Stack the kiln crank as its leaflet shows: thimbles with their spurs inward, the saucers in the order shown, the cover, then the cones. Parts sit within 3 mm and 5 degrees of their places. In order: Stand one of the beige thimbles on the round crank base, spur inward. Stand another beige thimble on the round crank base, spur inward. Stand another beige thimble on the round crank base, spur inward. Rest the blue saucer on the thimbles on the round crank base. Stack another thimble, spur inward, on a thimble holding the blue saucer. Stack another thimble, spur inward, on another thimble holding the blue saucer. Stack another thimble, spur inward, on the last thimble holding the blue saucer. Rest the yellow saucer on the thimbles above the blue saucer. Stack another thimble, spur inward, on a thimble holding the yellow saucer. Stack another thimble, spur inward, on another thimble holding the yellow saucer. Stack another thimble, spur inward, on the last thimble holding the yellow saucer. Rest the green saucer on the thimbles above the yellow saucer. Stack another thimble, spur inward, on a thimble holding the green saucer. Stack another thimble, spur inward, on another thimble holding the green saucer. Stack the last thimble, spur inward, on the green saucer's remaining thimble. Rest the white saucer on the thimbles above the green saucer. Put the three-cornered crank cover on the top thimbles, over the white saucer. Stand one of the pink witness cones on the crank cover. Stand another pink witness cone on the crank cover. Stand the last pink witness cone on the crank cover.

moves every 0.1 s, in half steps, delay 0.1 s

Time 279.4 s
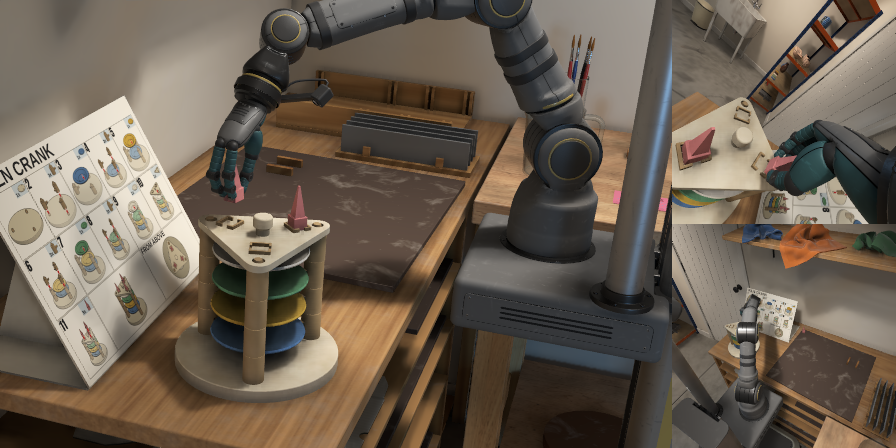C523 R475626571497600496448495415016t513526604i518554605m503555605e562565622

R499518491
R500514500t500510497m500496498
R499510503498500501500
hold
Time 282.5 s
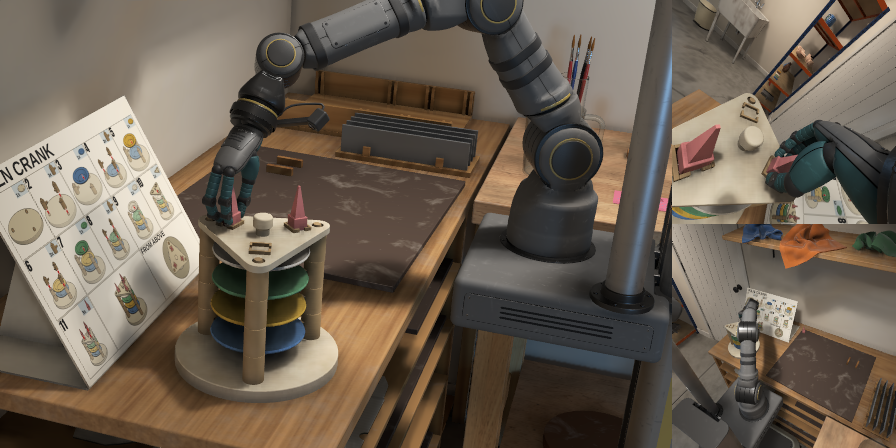C523 R475633569498600496447496415021t512523604i518556605m503557604e558568620

Rt500498500i500502500
R499478503t500495500i500504500m500503501
R499444503
R499418510500502500500m500503501
R498410524500508500500t501498500
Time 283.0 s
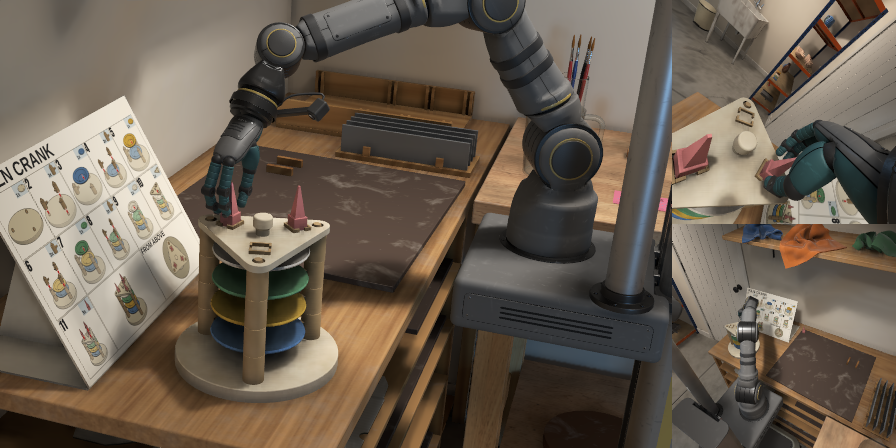C523 R475628569498600496447496415029t512519604i518561605m503560605e559567620

R497426553500516500500m500501500
R495454585498524501500
R492480610498532501500t500499500
R489496626499536503500
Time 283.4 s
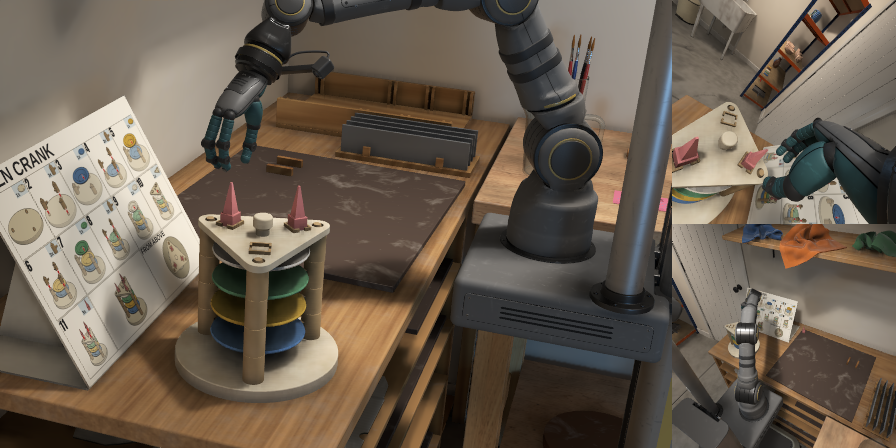C523 R474616579497600496439495421031t513518604i518561605m503561605e564564622

R485508630499538503500
R482518628498536501500
R475530625498536501500
R467542620500534500500e487506513
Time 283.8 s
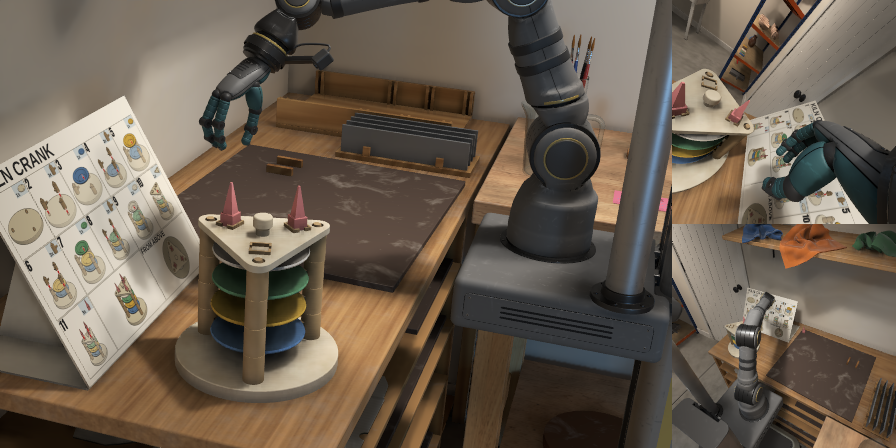C523 R471618601495600496423494437032t513517604i518561605m503561605e569561626

R463552616501534502500
R459556614501532502500
R459556614499532503500
R458554616499532503500
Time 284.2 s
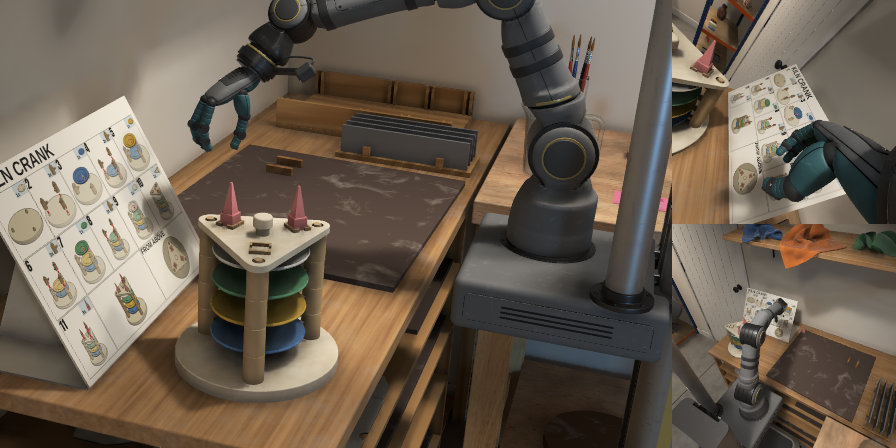C523 R465627621494600497411493454032t513517604i518561605m503561605e566563629

R460554615499532503500
R459556614501532502500
R459556609501532502500
R454558602501530502500
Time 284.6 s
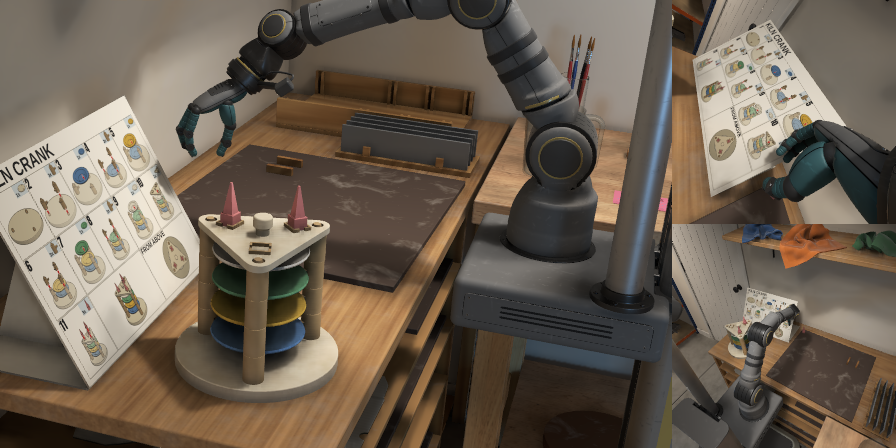C523 R457637642493600498404492472032t513517604i518561605m503561605e558568634

R442562586499524503500
R428566567499516503500
R416570543501508502500
R413568529
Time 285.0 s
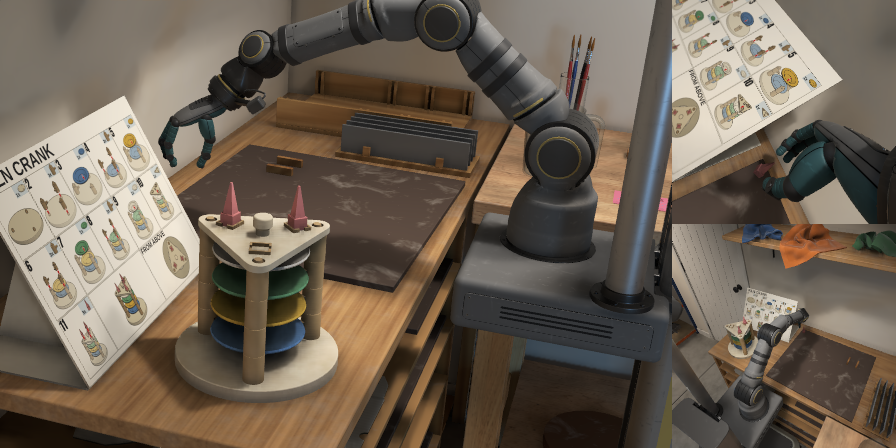C523 R446648656492600498401492486032t513517604i518561605m503561605e548578639

R424558518
R443542511
R467524504
R484510500
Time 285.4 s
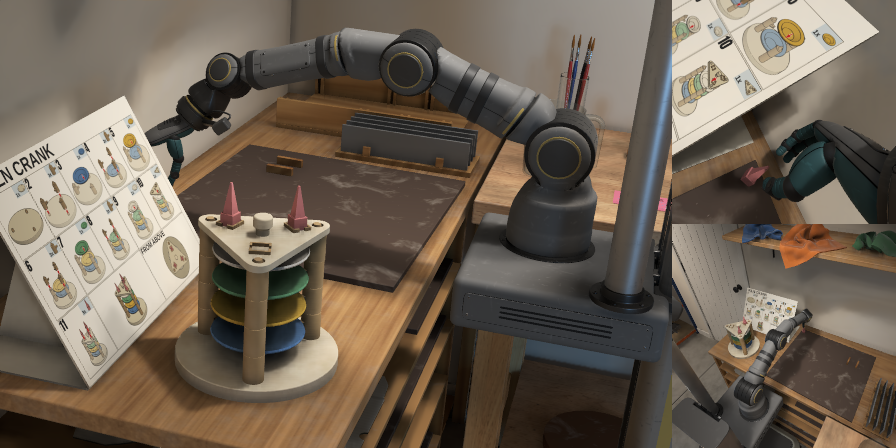C523 R434658660492600499401492486032t513517604i518561605m503561605e537596642

hold
hold
hold
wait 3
R498526501500498500500
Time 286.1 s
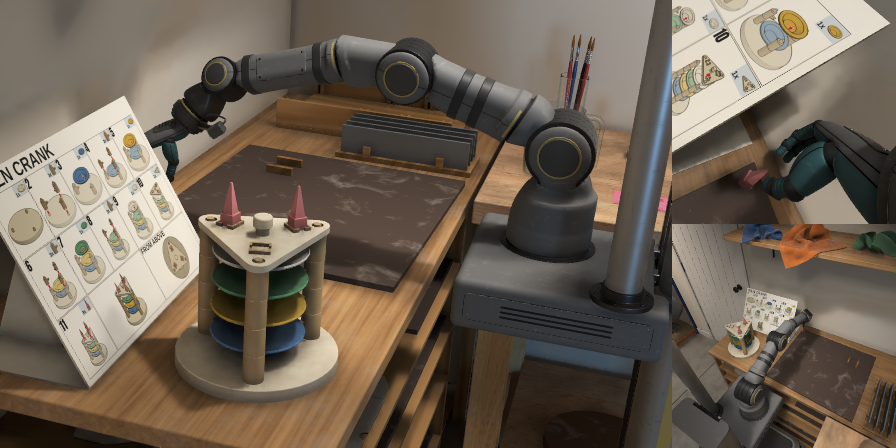C523 R433659660491600499401491486032t513517604i518561605m503561605e535600642

R494556501497496499500
R494582501
R494584501
R496568500
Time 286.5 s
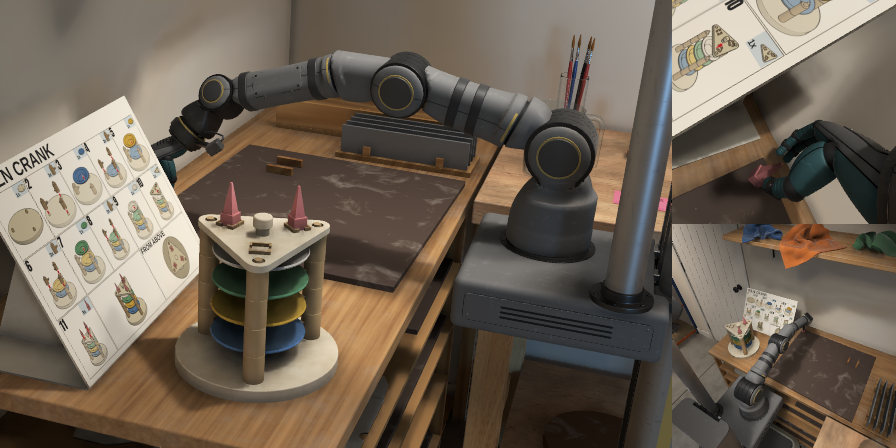C523 R432669660492600498402492485032t513517604i518561605m503561605e534606644

R497546499
R500524500
R500508500
hold
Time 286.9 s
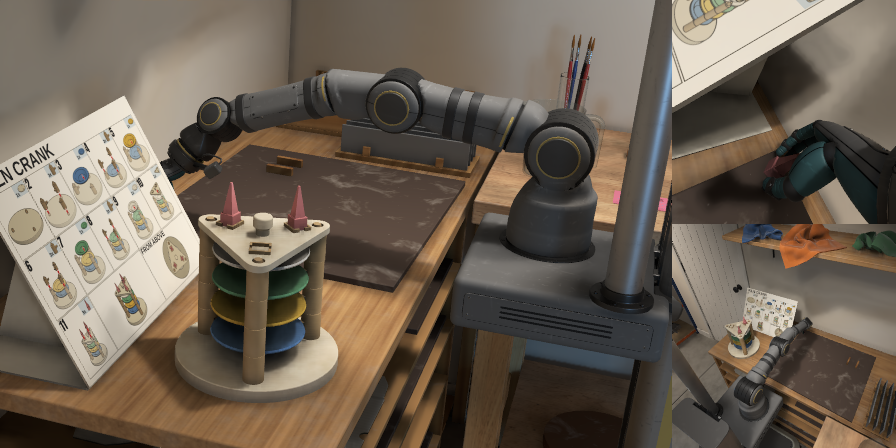C523 R431677660492600498402491485032t513517604i518561605m503561605e533613644

Rt500503500i500497500m500497500
Rt500508500i500491500m500491500
Ri500493500m500493500
Rt500505499i499497499m500498499
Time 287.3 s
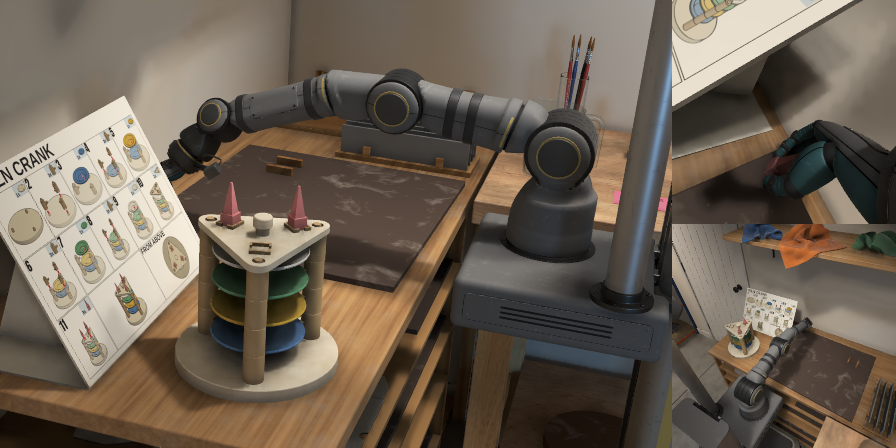C523 R431677660491600498402491485022t513521604i518556606m503556606e533613644

Rt499500500i500497500m500498500
Rt500499500i500499500m500499500
Rt500504499i500495499m500497499
Rt501510498i499494498m500496499
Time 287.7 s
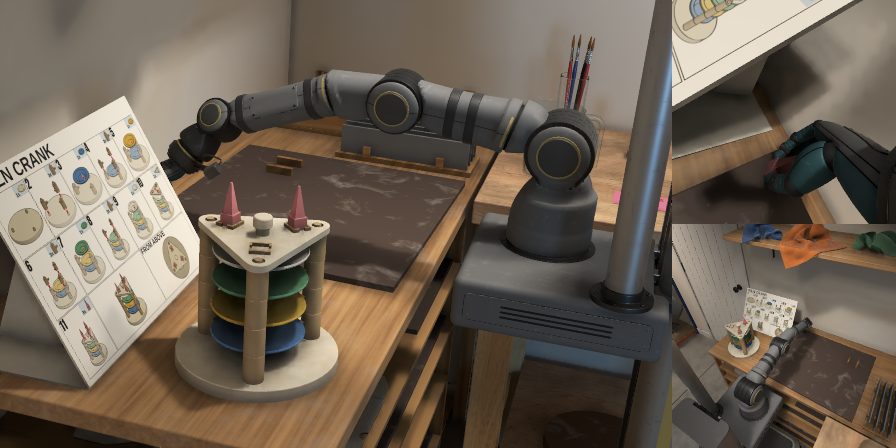C523 R431677660491600498402491485019t512522604i518554606m503554605e533613644

Rt501512497i499493498m500496499
hold
Rt501511497i500492498m500496499
hold
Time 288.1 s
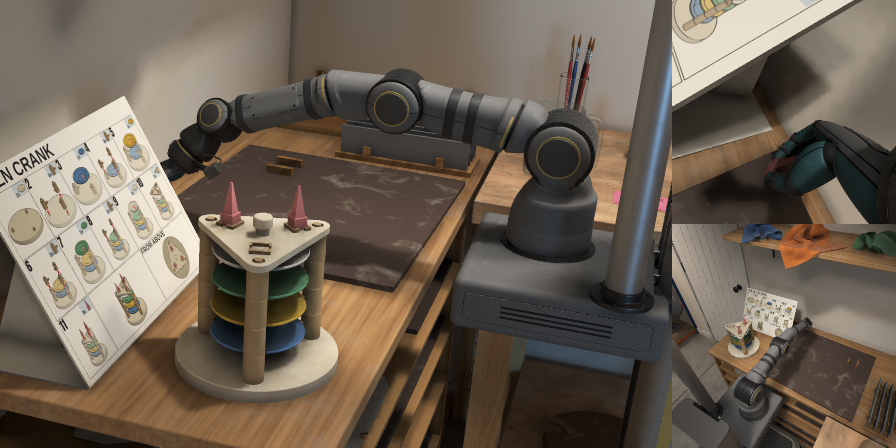C523 R431677660491600498402491485016t513524604i517553605m503553605e533613644

hold
R501472502
R503442501503498501500
R506408499
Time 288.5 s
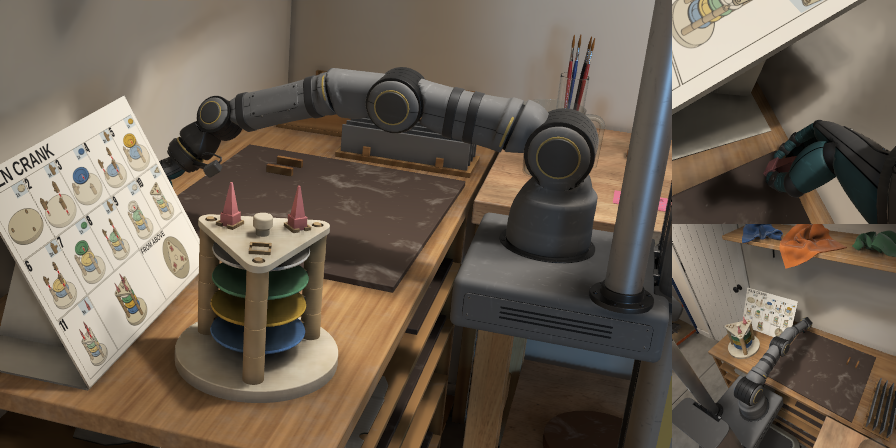C523 R431675660491600498402491485016t513524604i518552605m503553605e533612644

R517390497
R538388493
R564396487e552372478
R584410477
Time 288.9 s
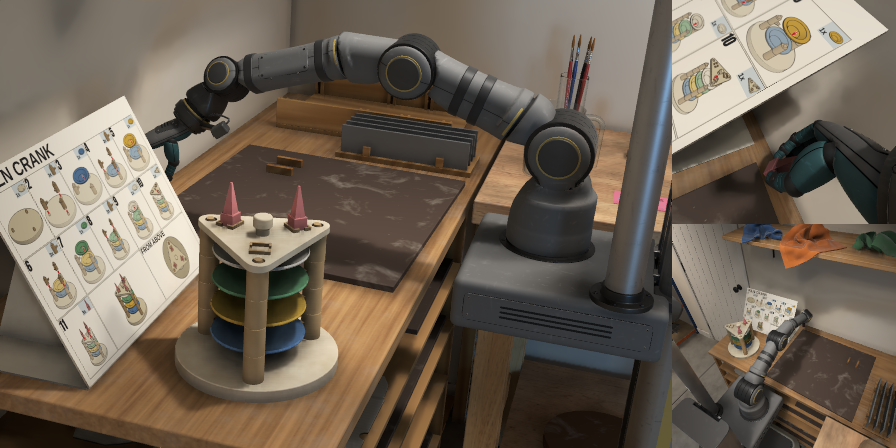C523 R435656659491600499402491484016t513524604i518552605m503553605e536598643

R593420467499496498500
R588432449499484498500
R579444426499474498500
R567454401499462498500
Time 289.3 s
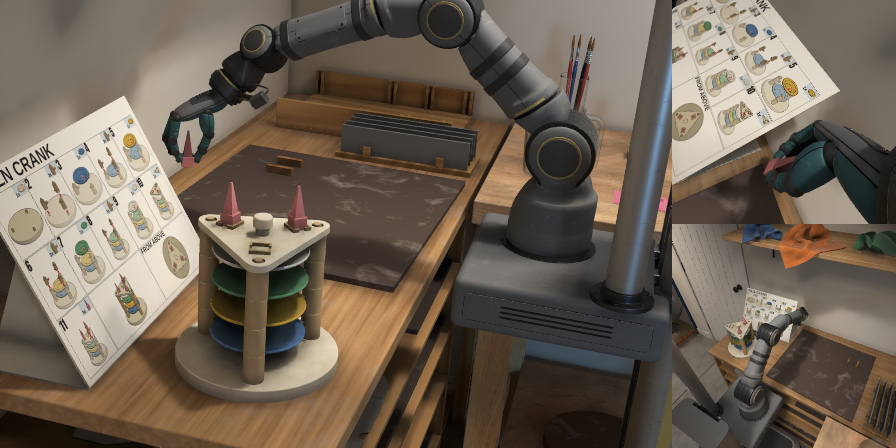C523 R452641650491600498403490477016t513524604i518552605m503553605e552573638

R558460388501456497500
R554462381501452497500
R553464379499450498500
R553464379499450498500
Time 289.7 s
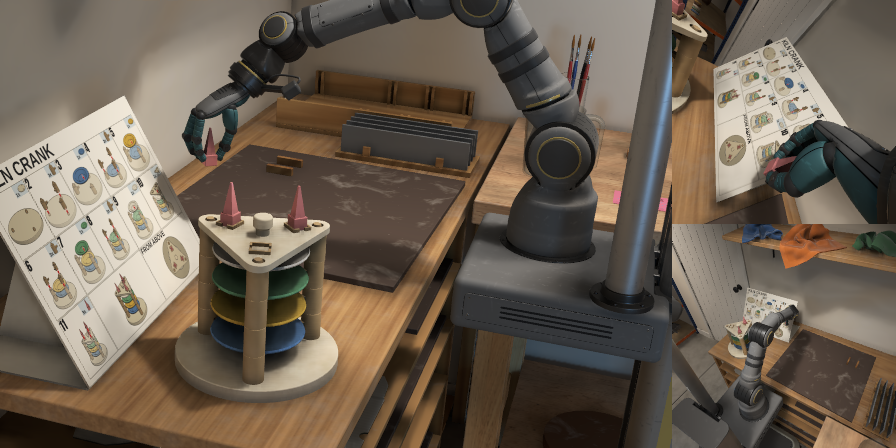C523 R462635630492600497413491451016t513524604i518552605m503553605e561566634

R551464380499450498500
R551464380499452498500
R551464380499452498500
R553464379499452498500
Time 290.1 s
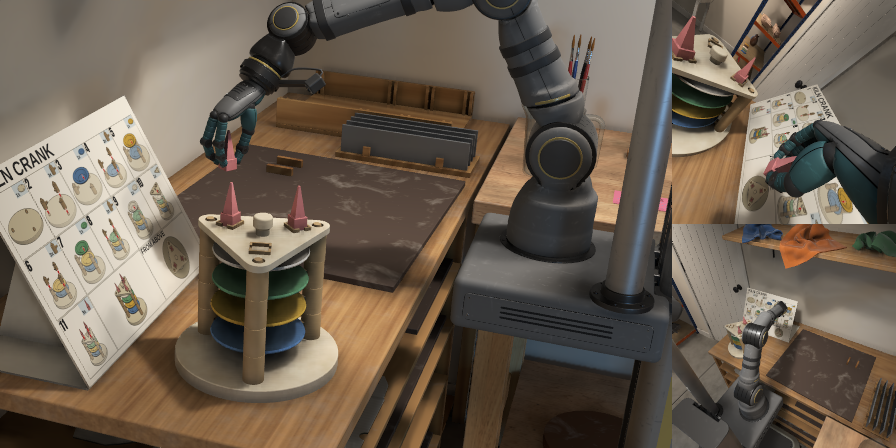C523 R470629611493600495429492431016t513524604i518552605m503553605e565564631

R551464380499450498500
R551464380499450498500
R550464381499452498500
R544464380499452498500
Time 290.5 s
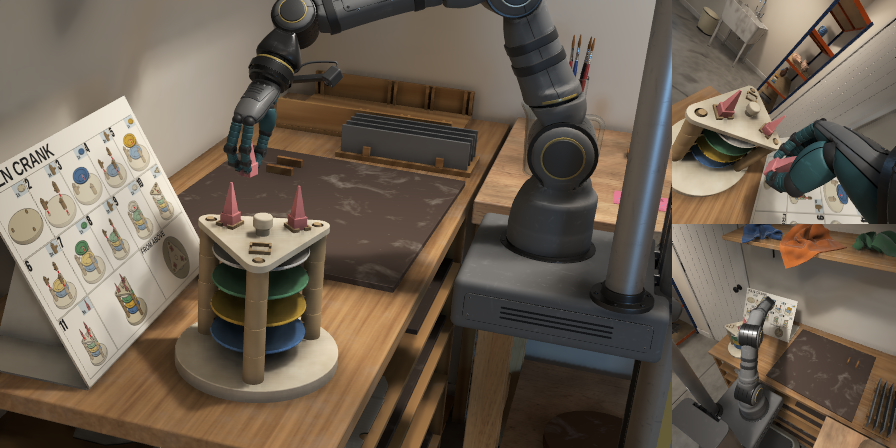C523 R480623589496600493453492412016t513524604i518552605m503553605e567562627

R534466379499454498500
R521480380499454498500
R510498384499458498500
R506528394497460499500
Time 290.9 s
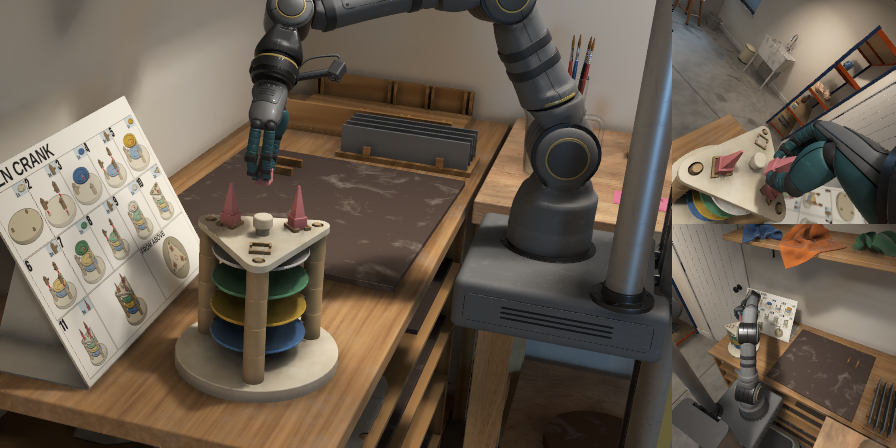C523 R486618565499600493483493402016t513524604i518552605m503553605e560566622

R506550405497466499500
R505556431498476501500
R504548456498484501500
R501534478
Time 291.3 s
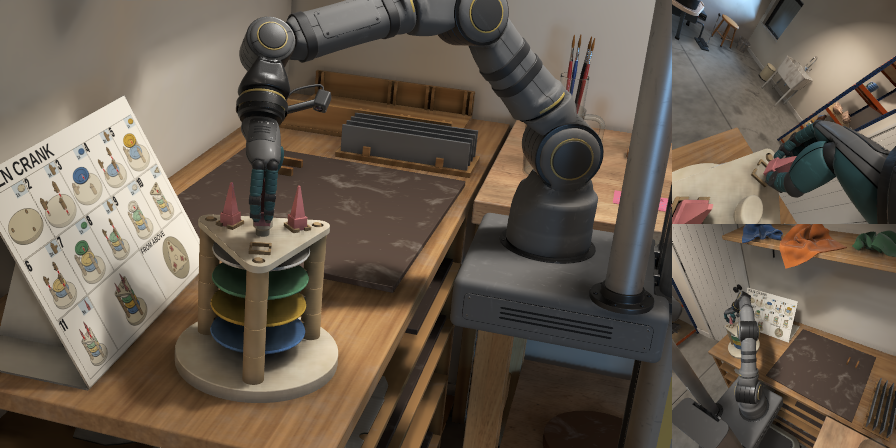C523 R487626551501600492499492400016t513524604i518552605m503553605e553572618

R500524493
R500514500
R502508503
hold
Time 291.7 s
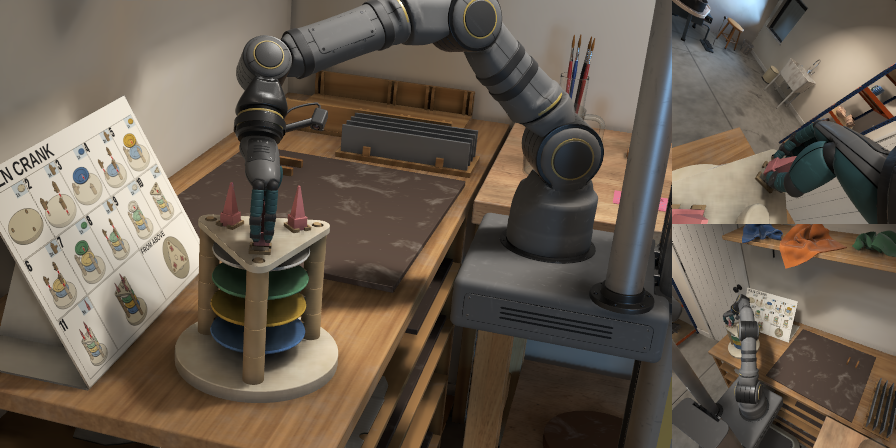C523 R487630549501600492501492400016t513524604i518552605m503553605e551574617

hold
R499498503
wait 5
Rt500511497m501495498
R500498504
hold
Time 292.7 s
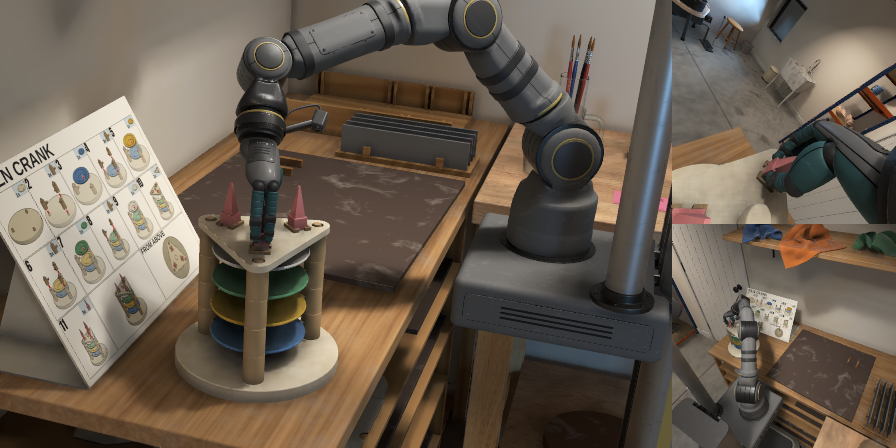C523 R487631549501600492501492400016t513524604i518552605m503553605e551574617

hold
hold
R498498501503504501500
R498498501503506501500
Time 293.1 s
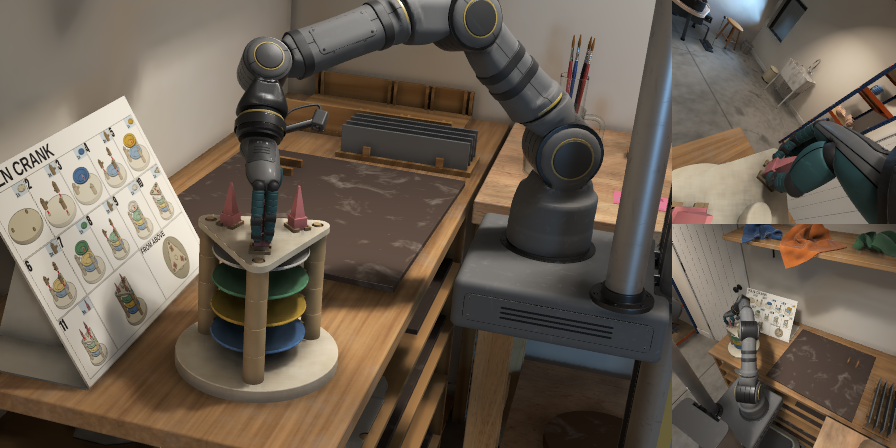C523 R487631549501600492501492400015t512524604i518552605m504553605e551574617

R498498501503506501500
hold
R498502501
R499506503
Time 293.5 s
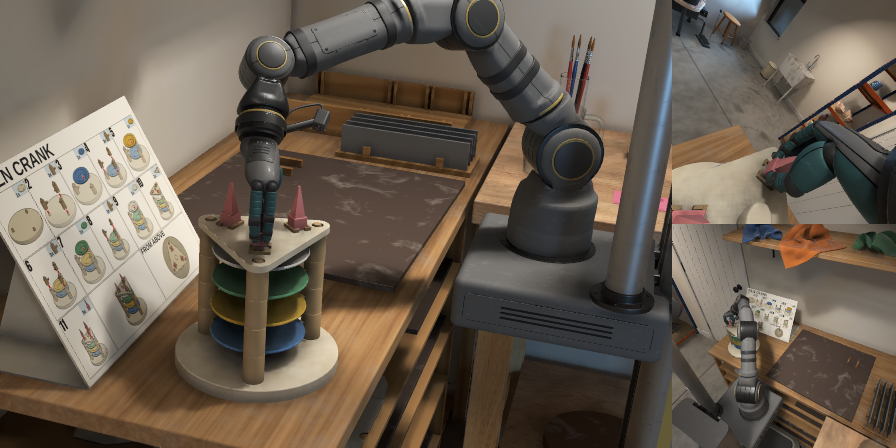C523 R486631549500600493498493400015t512524604i518552605m504553605e551573616

R501510502
R501510502
R501508502
R499506503
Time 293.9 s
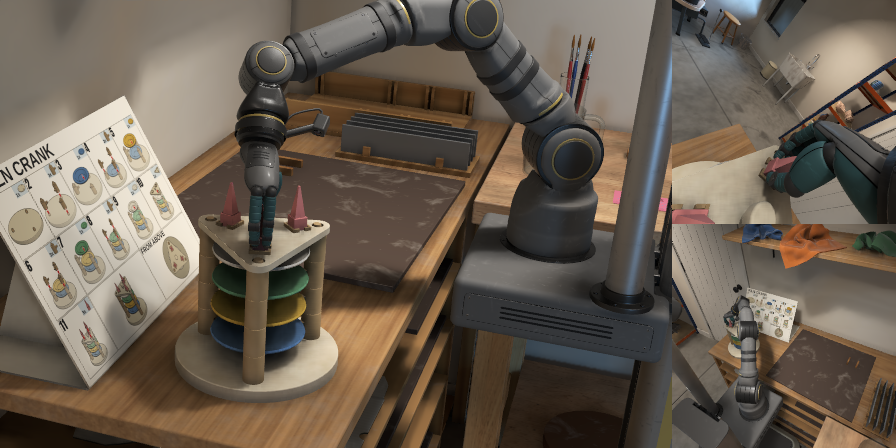C523 R486633549500600493498493400015t512524604i518552605m504553605e551574616

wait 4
Rt502511497i500493498
hold
hold
Rt500506499i499497499m500498499
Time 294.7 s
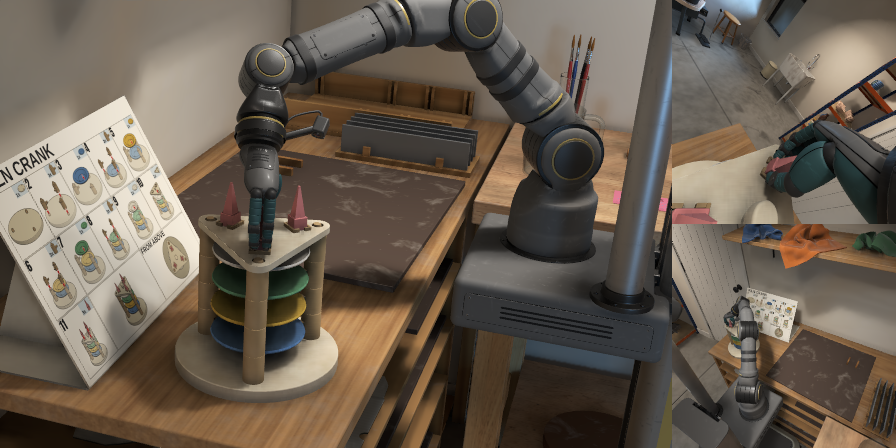C523 R486633549500600493498493400015t513524604i518552605m504553605e551574616

Rt499500500i499500500m500500501
Rt500499500i500501500m500501500
Rt500498500i500502500m500502500
Rt500498500i500502500m500502500
R501500502t500497500i500503500m500503500
Ri500504500m500504500
Rt500499500
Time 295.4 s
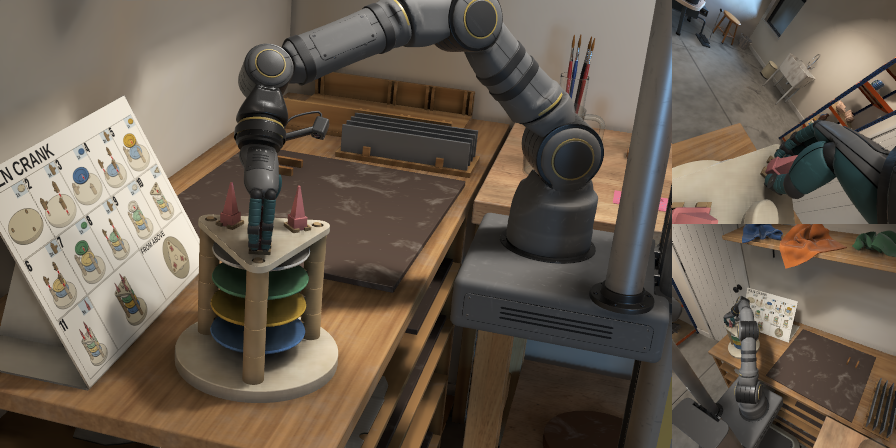C523 R486633549500600493498493400022t512521604i518555605m504555606e551574616

hold
hold
R499476503t500497500i500504500m500503500
R499438503
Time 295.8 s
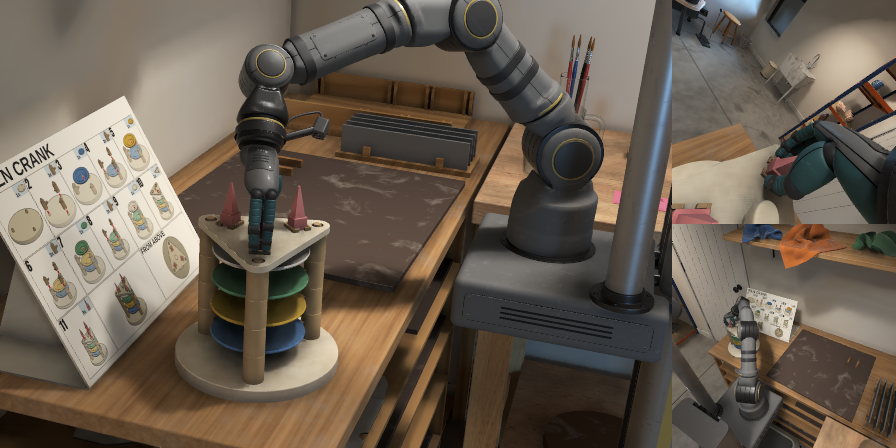C523 R486633549500600493498493400026t512520604i518558605m504559606e551574616

R499408514
R501400532i500501500
R500416566t500495500i500504500m500505500
R499442599t500490500i500509500m500510500
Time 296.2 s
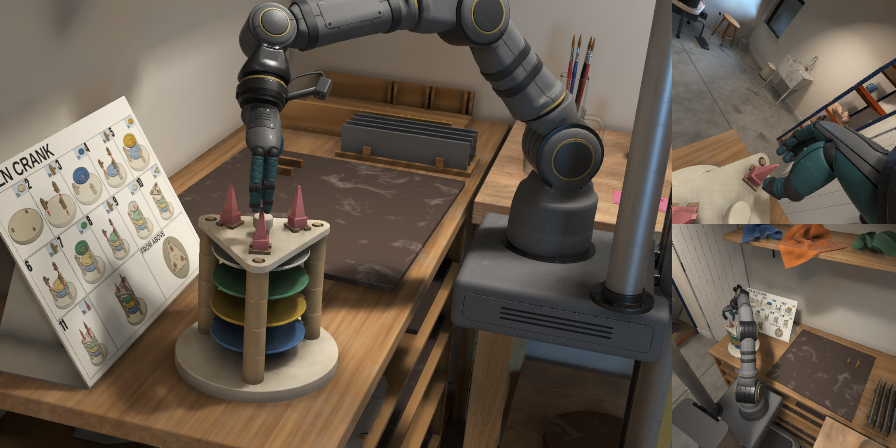C523 R486618552500600493498493400032t512517604i518562605m504561606e553572617

R499462622t500488500i500511500m500511500
R501474630
R502480616e524484528
R502488588e515490517
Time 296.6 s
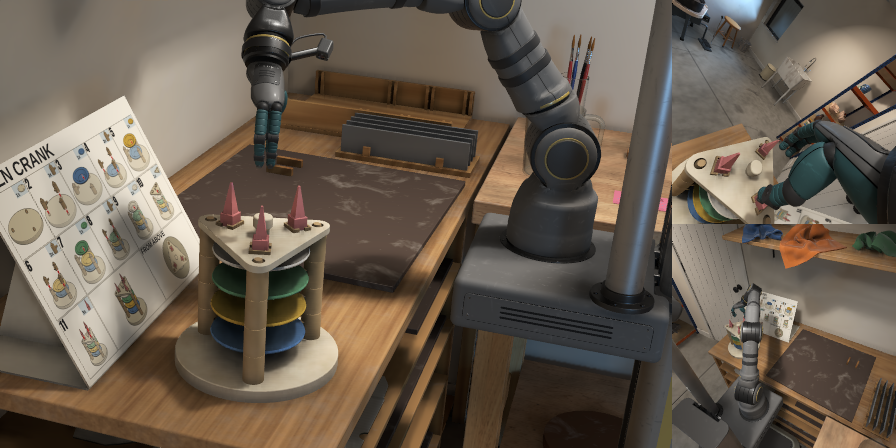C523 R486611573500600493498493400054t512506604i518573606m504573606e558567624

R500494554
hold
R499498510
hold
